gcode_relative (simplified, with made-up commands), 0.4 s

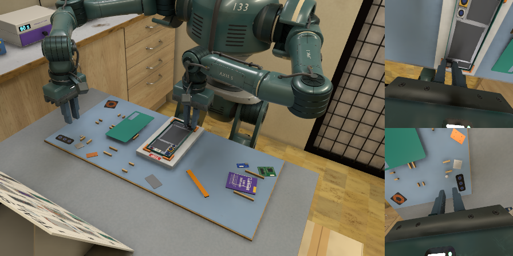R 497 -266 71, 0 0 -100, 100 0 0, 18. L 308 23 52, 0 0 -100, 0 -100 0, 15. Base. Camera 996 342 616, -72 -33 -61, -46 88 8

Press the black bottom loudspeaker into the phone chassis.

T2 G91 G1 X-0.3 Y1.6 Z-6.9 A-0.1 B0.5 C0.0 S10.0
